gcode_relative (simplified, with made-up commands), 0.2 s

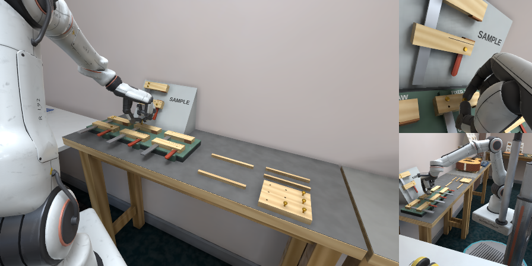R 479 399 58, 9 -4 -100, 94 -32 10, 0, tips 24 55 154, 26 79 157, 9 63 89, -15 61 79, -32 59 72. Base. Camera 95 -330 392, 65 63 -42, 72 -69 6

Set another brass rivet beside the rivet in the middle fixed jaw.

G91 G1 X-2.9 Y15.0 Z-3.0
